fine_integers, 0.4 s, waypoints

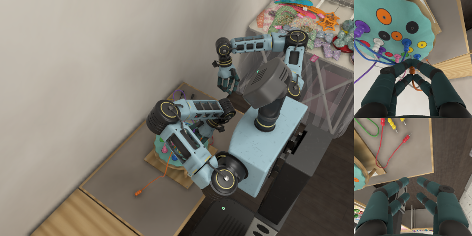R 333 -319 226, -33 9 -94, -25 -97 0, 14, tips 18 -15 131, 19 15 131, -19 15 131, -19 -15 131. L 316 22 209, 39 43 -82, -74 67 0, 0, tips 19 3 132, 19 -6 133, -19 -7 133, -19 7 133. Base. Camera -92 681 1360, 36 -49 -79, -80 -60 0
33314,-31854,22618,-30255,3818,5387,1411,1840,-1497,13090,1857,1534,13127,-1857,1500,13109,-1857,-1506,13115,31552,2151,20864,-10373,23411,3269,0,1857,290,13216,1857,-640,13334,-1857,-747,13271,-1857,717,13289,0,0,0

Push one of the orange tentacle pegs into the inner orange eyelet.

33358,-31822,22636,-30277,3701,5315,1433,1842,-1516,13096,1857,1545,13068,-1857,1483,13049,-1857,-1497,13053,32941,-1847,17420,-8008,23417,2816,0,1857,-2100,11694,1857,2945,10843,-1857,2688,10907,-1857,-2716,10828,-20,-16,-1
